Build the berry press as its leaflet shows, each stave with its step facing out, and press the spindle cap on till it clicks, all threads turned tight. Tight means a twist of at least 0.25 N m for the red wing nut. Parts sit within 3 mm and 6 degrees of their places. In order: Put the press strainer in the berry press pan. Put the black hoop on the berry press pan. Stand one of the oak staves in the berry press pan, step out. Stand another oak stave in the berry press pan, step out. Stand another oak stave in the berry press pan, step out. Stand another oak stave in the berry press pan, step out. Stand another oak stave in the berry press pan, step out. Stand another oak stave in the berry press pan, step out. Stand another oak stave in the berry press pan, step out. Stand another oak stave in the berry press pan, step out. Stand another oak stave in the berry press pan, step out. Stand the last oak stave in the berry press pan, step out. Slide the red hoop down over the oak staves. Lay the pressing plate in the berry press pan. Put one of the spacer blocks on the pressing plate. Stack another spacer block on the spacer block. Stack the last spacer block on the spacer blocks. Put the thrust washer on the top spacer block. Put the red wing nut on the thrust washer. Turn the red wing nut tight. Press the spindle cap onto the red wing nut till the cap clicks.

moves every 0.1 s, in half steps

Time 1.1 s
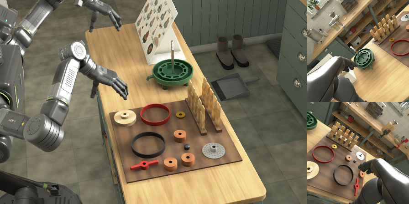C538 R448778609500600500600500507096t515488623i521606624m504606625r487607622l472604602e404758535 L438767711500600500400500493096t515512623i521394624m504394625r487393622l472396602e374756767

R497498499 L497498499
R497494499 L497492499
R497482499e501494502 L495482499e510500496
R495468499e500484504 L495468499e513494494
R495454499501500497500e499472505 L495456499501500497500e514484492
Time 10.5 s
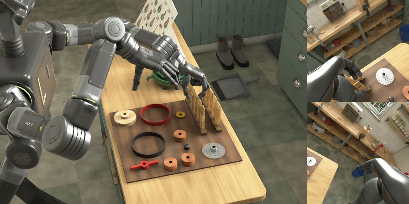C538 R492717538507600494600493506096t515488623i521606624m504606625r487607622l472604602e435715481 L528792616501598480401499488031t515476624i523431625m506430625r490460566l479461559e454756686

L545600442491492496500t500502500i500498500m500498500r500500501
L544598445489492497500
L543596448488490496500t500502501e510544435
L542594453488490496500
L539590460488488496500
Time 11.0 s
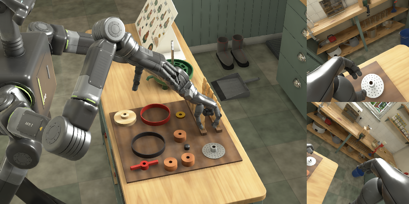C538 R492717538507600494600493506096t515488623i521606624m504606625r487607622l472604602e435715481 L540816602505596471402499481034t515478624i523429625m506429625r490460566l479461560e457768670

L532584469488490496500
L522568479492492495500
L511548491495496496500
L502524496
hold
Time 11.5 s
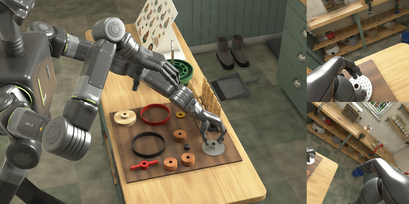C538 R492717537507600494600493506096t515488623i521606624m504606625r487607622l472604602e435715481 L544830598508594467403500476034t515477624i523429625m506429625r490460566l479461560e456775660

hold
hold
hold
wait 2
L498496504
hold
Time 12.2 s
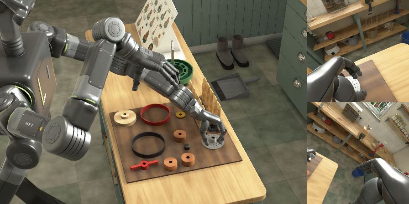C538 R492717537507600494600493506096t515488623i521606624m504606625r487607622l472604602e435715481 L544830598508594467403500476034t515477624i523429625m506429625r490460566l479461560e456775660

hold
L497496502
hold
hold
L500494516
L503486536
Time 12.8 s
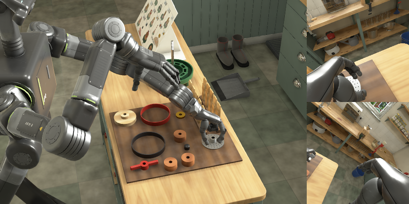C538 R492717537507600494600493506096t515488623i521606624m504606625r487607622l472604602e435715481 L544829599508594467403500476034t515477624i523429625m506429625r490460566l479461560e456775661

L503482555e501486539
L503482562
L502496553
L498514534
L495520515
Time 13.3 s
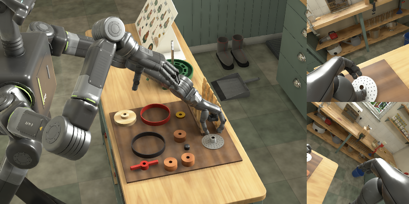C538 R492717538507600494600493506096t515488623i521606624m504606625r487607622l472604602e435715481 L545828611508594467403500476034t515477624i523429625m506429625r490460566l479461560e455774670

hold
hold
hold
hold
L498514501t500496500i500503500m500503500
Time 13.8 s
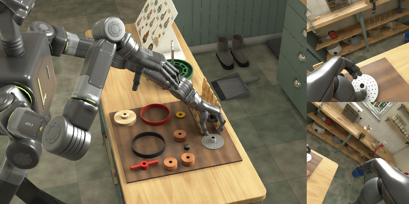C538 R492717538507600494600493506096t515488623i521606624m504606625r487607622l472604602e435715481 L545830611508594467403500476033t515477624i523429625m506429625r490460566l479461560e454775670

L498528501t500495500i500504500m500504500
L498538501t500495500i500504500m500504500
L496540500500498500500t500496500i500504500m500504500
L493532500t500496500i500504500m500504500
L493530500t500496500i500504500m500504500
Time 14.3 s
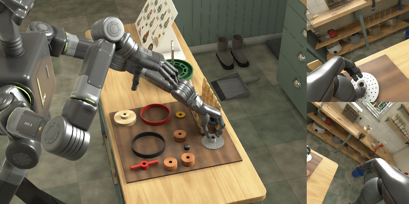C538 R491717538507600494600493506096t515488623i521606624m504606625r487607622l472604602e435715481 L545834612506595469403499477020t515470624i523436625m506435625r490460566l479461560e455775667

Lt500496500i500504500m500504500
Lt499496500i500504500m500504500
Lt499496500i500504500m500504500
L495524499t500496500i500504500m500504500
L495506499t500496500i500505500m500504500
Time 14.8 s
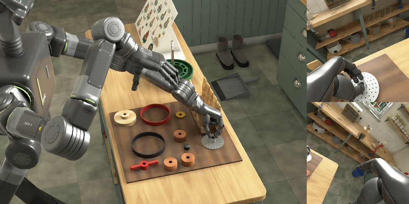C538 R492717538507600494600493506096t515488623i521606624m504606625r487607622l472604602e435715481 L545834612505595470403498477008t515464624i524442625m506441625r490460566l479461560e455775666

L495486499t500496500i500505500m500499500
L496468498t500501500i500505500
L496456500i500505500
L495466503t500496498i500501499m500503499r500500499
L497484502t501488496i499503498m500506498r500500497l500500498
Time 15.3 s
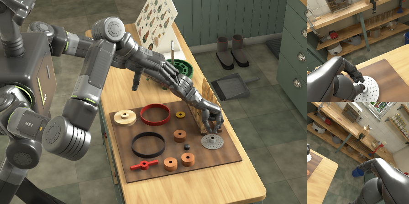C538 R492717538507600494600493506096t515488623i521606624m504606625r487607622l472604602e435715481 L545827611508594467403500476001t515461623i523448625m506442625r490460566l479461560e454774670

Lt500496500i500501500m500504500r500500499l499500500
Lm500503501r500500501l500500501
Lt500501502m500502502l500500501
Lt500498501m500504501
L495494499500498500500
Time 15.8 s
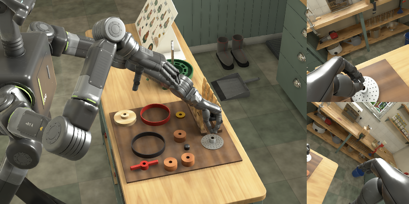C538 R492717538507600494600493506096t515488623i521606624m504606625r487607622l472604602e435715481 L545827611508594467403500476000t515459625i524449626m506447626r490460566l478461560e454774670

L481480484500486500500t500503500i500496501m500498500e505494497
L466464467503472501500t500511500i501488501m500489500
L450444460503454501500t500517500i500484501m500483500
L441432465500444500500i500486499m500486499
L442440482499452498500t500508499
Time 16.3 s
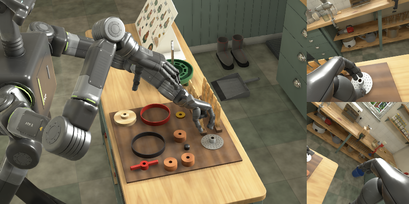C538 R492717537507600494600493506096t515488623i521606624m504606625r487607622l472604602e435715481 L535816604519594472416500445028t515474625i524432626m506431625r490460566l478461560e455774667

L450460498497466499500
L469482507
hold
L498498504501498502500
hold
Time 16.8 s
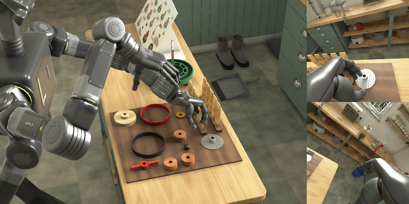C538 R492717538507600494600493506096t515488623i521606624m504606625r487607622l472604602e435715481 L530813605521594473423500437031t515476624i524430625m506430625r490460566l478461560e455774667

L497496499500500500500
L498496501 B501496500
B504486499
B508472498
B511460497
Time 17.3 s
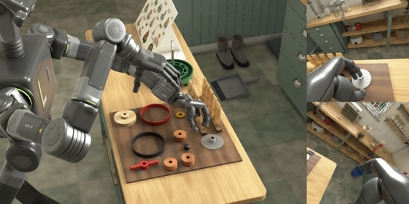C538 R493716532507600493600493506096t515488623i521606624m504606625r487607622l472604602e436715475 L532813598521594472422499437031t515476624i524430625m506430625r490460566l478461560e457774661

B513454497
B512456497
B510464498
B506477499
hold
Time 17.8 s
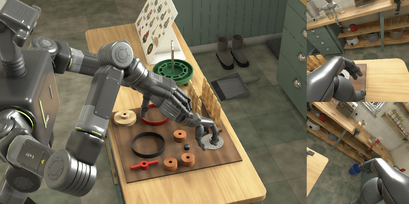C538 R498717508507600495600493505096t515488623i521606624m504606625r487607622l472604602e440715455 L537813575521594474422500438031t515476624i524430625m506430625r490460566l478461560e462774641

hold
hold
hold
hold
hold
